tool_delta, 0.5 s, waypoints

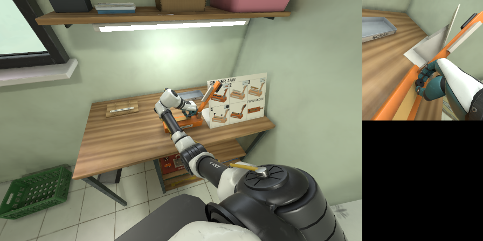R 63 562 576, 13 99 6, 89 -14 43, 19, tips 16 30 124, 24 64 125, 6 63 125, -10 40 61, -21 40 55. Base. Head -34 45. Camera 1449, 1 73 68, 100 -2 0

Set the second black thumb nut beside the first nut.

R499502500499517380485t500519494i499490497m500494497r500501496l500501497 B500500500 E501500
